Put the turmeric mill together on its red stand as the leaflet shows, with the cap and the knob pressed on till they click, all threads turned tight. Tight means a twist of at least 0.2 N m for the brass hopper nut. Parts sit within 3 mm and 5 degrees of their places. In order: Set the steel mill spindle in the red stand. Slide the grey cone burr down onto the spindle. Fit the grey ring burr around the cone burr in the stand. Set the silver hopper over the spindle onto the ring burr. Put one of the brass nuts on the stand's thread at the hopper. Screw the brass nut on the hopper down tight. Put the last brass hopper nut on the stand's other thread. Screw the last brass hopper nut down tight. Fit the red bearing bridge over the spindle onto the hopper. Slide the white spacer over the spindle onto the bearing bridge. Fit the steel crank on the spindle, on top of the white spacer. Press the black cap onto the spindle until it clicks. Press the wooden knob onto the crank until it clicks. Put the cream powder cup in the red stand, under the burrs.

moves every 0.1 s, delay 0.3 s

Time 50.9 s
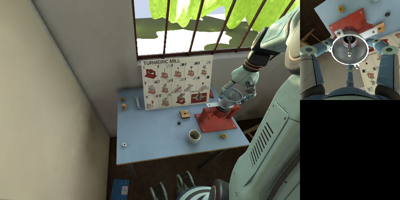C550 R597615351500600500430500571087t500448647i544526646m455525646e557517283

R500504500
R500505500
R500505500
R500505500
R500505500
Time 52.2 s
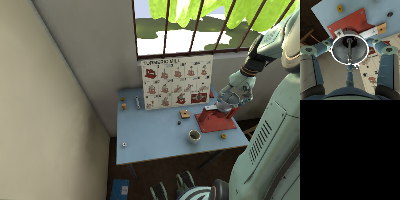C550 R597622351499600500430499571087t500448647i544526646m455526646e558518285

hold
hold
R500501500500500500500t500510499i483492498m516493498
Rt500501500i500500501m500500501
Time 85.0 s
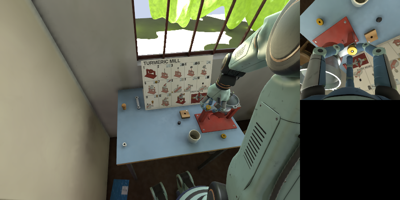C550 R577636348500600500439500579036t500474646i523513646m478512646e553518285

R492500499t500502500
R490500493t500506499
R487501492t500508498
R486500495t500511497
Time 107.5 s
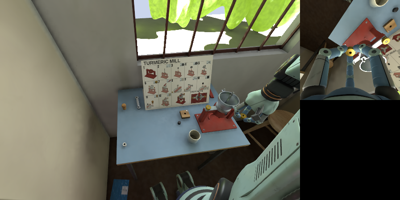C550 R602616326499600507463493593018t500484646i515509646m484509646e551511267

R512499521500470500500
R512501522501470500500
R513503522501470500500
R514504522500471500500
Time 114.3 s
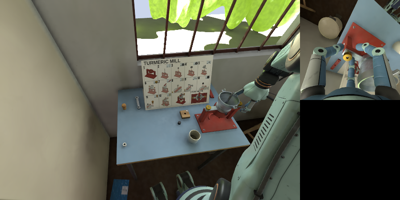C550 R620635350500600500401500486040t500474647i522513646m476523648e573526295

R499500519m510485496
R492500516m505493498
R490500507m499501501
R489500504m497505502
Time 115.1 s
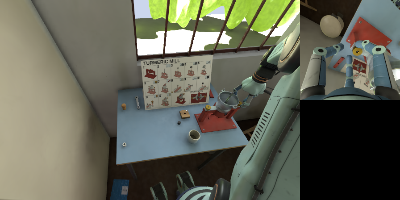C550 R620635357500600499401500486038t500474647i530508647m479511646e573529299

R498500479i483500497
R503500471i488499497
R507500473i499499499
R507500488i505499501
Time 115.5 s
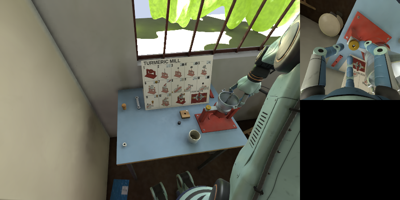C550 R616635356500600499401500486036t500474647i523514647m478513647e571527296

R507500502i506499501
R509500507
R512500507m503493498
R513501506m504491498
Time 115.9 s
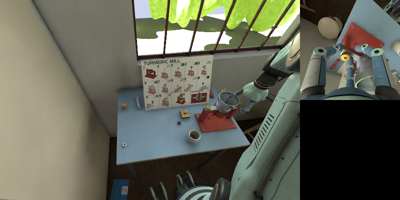C550 R619635348500600500401500486038t500474647i520513646m475518648e571525294

R513500506m506488497
R507500512m510486496
R499501519m511486495
R492500516m504494498
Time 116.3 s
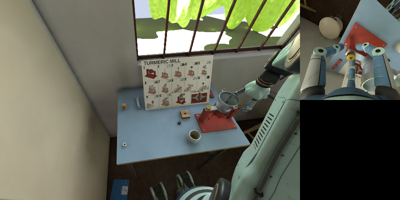C550 R623635351500600500401500486042t500474647i522513646m471522648e574528296

R490500508m498501501
R489500504m497505502
R488500506i496503500
R488500509i493504500
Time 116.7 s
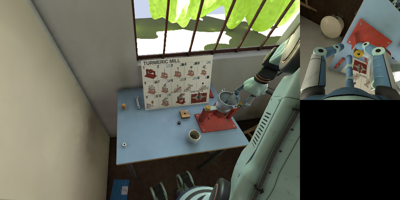C550 R622635357500600499401500486034t500474647i526510647m481508644e574529299

R490500508i489504499
R494500494i484502498
R497500479i483500496
R503500471i488500497
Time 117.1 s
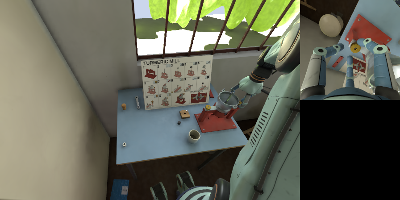C550 R617635359500600499401500486042t500474647i534512649m478512646e572529300

R508500473i499500500
R508500488i505499501
R507500501m501498500
R509500507m503495499
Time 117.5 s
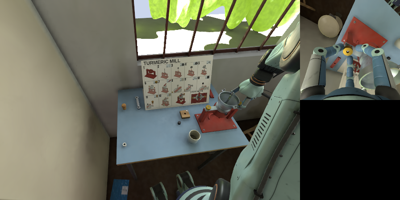C550 R617635350500600500401500486033t500474647i516514645m478513646e571525294

R512500508m503493499
R513501506m504491499
R513501505m506488498
R507500512m509486496
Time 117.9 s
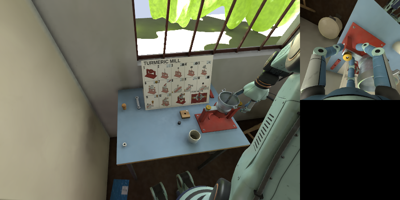C550 R620635350500600500401500486040t500474647i522513647m476523648e573526295

R499500519m510486495
R492500516m504494498
R490500508m499502501
R489500505m498505502
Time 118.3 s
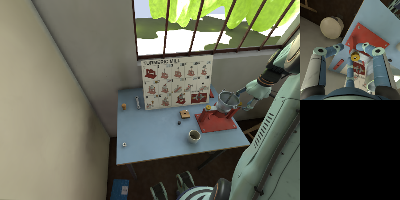C550 R623635354500600500401500486035t500474647i522513647m478512646e575529298

R488501506i496502500
R488500508i493504500m498502501
R490500508i488504498m499501500
R494500495i484502497
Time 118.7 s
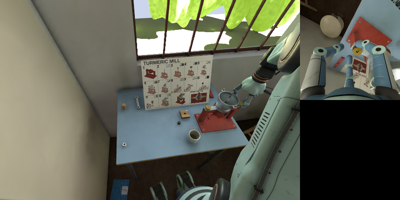C550 R620635358500600499401500486038t500474647i531508647m479512646e573529299

R497500481i483500496
R498500482i488500497
R499500492i499500500
Ri505499501
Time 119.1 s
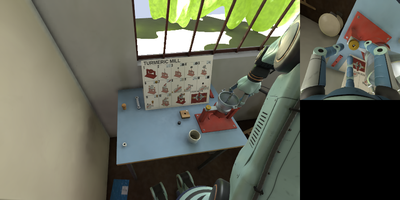C550 R616635356500600499401500486036t500474647i523514647m478513647e571527297

hold
R501500498
R505500488
R508500481
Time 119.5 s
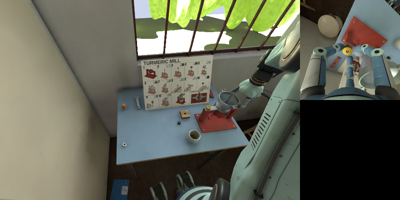C550 R616635353500600500401500486035t500474647i520513646m478513647e570526296

R508500489
R508500501
R509500506m504495499
R512500507m504493499
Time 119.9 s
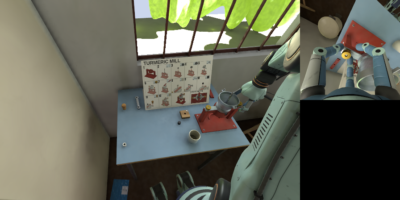C550 R618635348500600500401500486038t500474647i522513646m475516648e571525294

R513500506m503488498
R513500506m505485497
R507501512m509484496
R499501519m511489496
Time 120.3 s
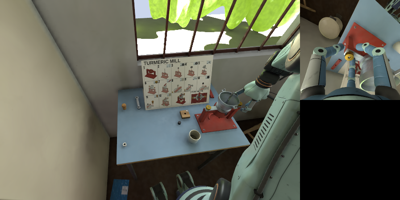C550 R622635350500600500401500486042t500474647i522513646m473524649e574527296

R492500516m503498499
R489500507m499504501
R489500504m497505502
R488500506i497503500
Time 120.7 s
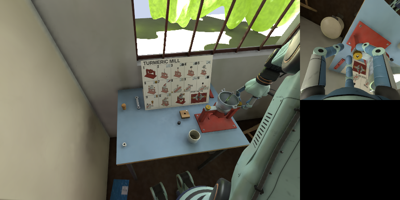C550 R623635356500600499401500486033t500474647i523512646m480507645e575530299

R488500509i493507500
R490500508i488507499m499501500
R494500494i483505498
R497500478i484499497
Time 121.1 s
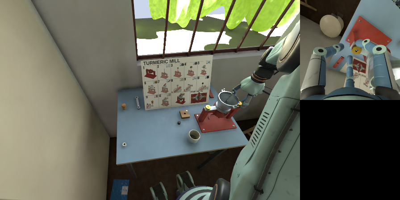C550 R619635358500600499401500486041t500474647i534508648m478512647e572529300

R503500470i492497498
R507500474i501497500
R508500488i504498501
R508500501i505499501m502498499
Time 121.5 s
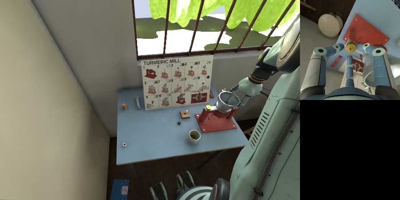C550 R617635353500600500401500486035t500474647i519516646m477513647e571526295

R509500507m504495498
R512500508m505492498
R513500506m504489498
R513500505m507486497
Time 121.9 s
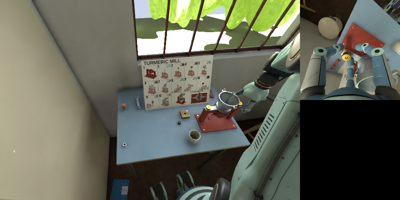C550 R620635349500600500401500486039t500474647i522513647m475520648e572526295

R506501511m511486496
R498501519m511489496
R492500517m504497499
R490500508m498503501
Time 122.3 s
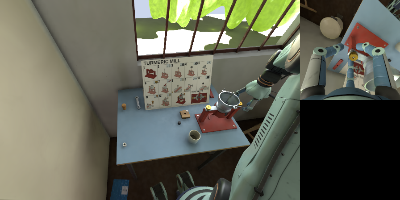C550 R624635352500600500401500486038t500474647i523513647m474513647e575528297

R489499504i497502499m496505502
R488500505i496502499m497505502
R488500508i492506499
R490500508i487506499m499501500
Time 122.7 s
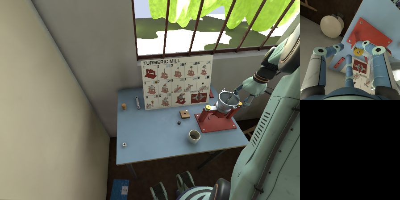C550 R621635357500600499401500486035t500474647i528508647m480509645e573529299

R494500495i483505498
R498500479i484499497
R503500470i493498498
R507500473i502498500
